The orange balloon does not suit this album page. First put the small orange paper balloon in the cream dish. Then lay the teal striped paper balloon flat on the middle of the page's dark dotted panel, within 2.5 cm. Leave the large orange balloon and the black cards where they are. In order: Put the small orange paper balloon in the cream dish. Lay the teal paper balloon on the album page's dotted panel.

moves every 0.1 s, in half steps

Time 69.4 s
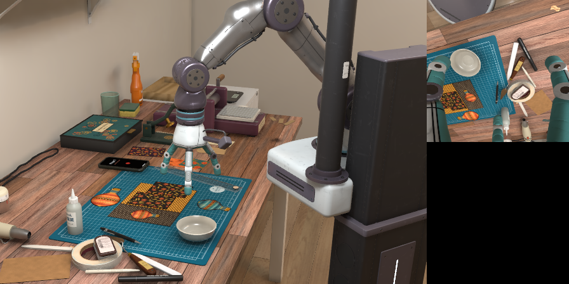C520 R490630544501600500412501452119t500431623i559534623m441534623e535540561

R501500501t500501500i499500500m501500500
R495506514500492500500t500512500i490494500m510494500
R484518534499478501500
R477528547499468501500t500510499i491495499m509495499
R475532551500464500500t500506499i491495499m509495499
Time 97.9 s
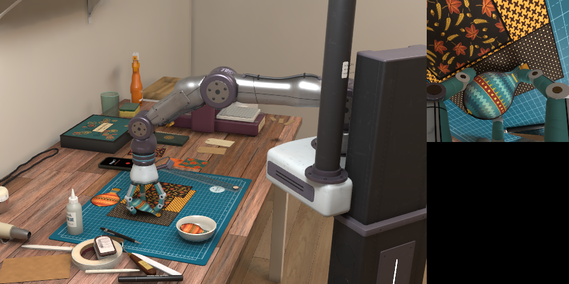C520 R459678603500600500522500403058t500462623i530517623m469518623e508592593

hold
R503498500500502500500
hold
R503500500500500500500
hold
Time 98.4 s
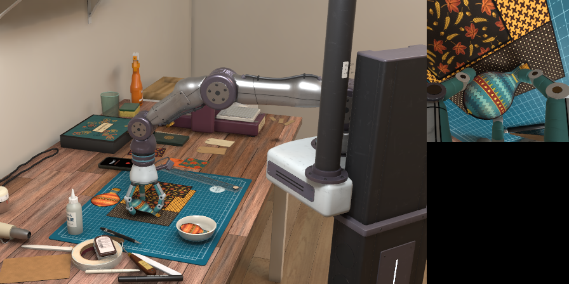C520 R459679603500600500522500402058t500462623i530517623m469518623e508592593

R501500501t500499500i503501500m499501500
R501502501t500493500i508505500m493504500
Rt500490500i511507500m489506500
R503502500t500491500i510506500
R503502500
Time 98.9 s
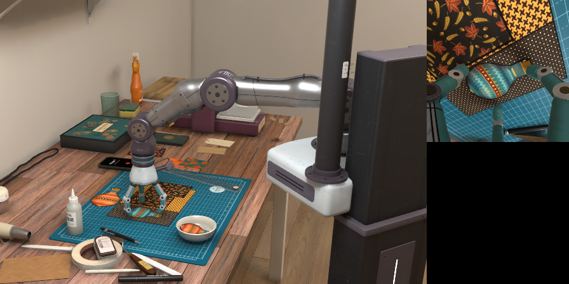C520 R458679603500600500522500402081t500452623i541523623m460523624e508593593

R503502500
R503502500
hold
hold
hold
R503476500
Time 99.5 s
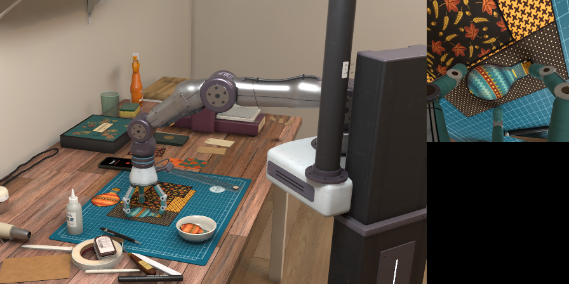C520 R458680603500600500522500402083t500451623i542524623m459524623e508594593

R506450500
R513426498
R521412495
R531406494
R541408492
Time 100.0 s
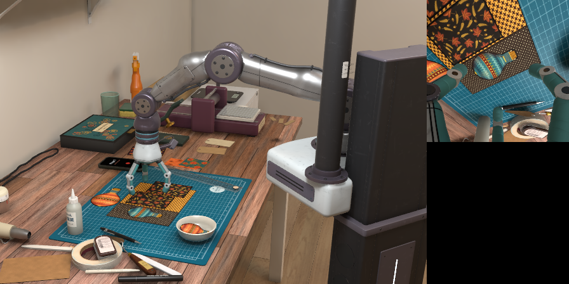C520 R461663603500600500522500402084t500451623i542524623m459524623e511573592

R539422494
R532438495
R518466495
R507488498
hold
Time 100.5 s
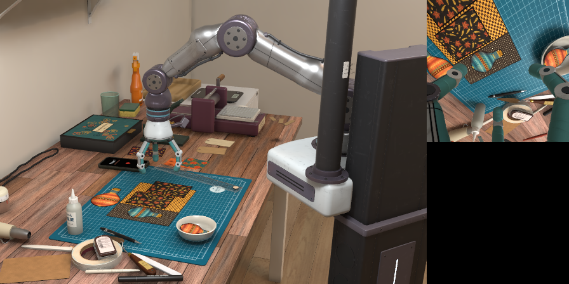C520 R468648601500600500522500402084t500451623i542524623m459524623e517560591

hold
R503500500
hold
hold
hold
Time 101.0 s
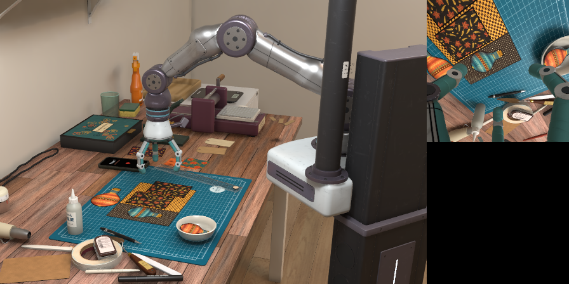C520 R468648601500600500522500402084t500451623i542524623m459524623e517560591

hold
hold
hold
hold
hold
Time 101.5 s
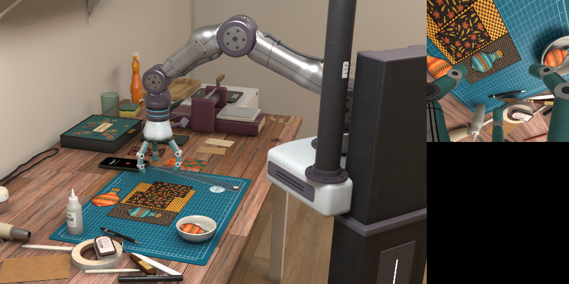C520 R468648601500600500522500402084t500451623i542524623m459524623e517560591

done
